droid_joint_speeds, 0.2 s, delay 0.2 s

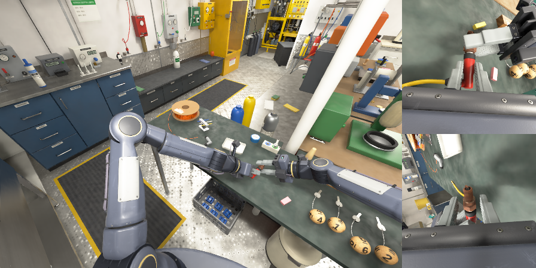R joints 46 45 47 100 9 34 0, 532 -135 74, 29 78 -55, -24 -50 -83, 38. L joints 8 52 40 107 63 -5 98, 499 -108 75, 35 -75 -56, -53 -66 54, 20. Torso joints 531. Base. Camera 55 20 652, 72 19 -67, 25 -97 0

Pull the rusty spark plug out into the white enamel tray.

[0.00, 0.00, 0.00, 0.00, 0.00, 0.00, 0.00, 1.00, 0.00, 0.00, 0.00, 0.00, 0.00, 0.00, 0.00, 1.00, 0.000, 0.000, 0.000, 0.00]
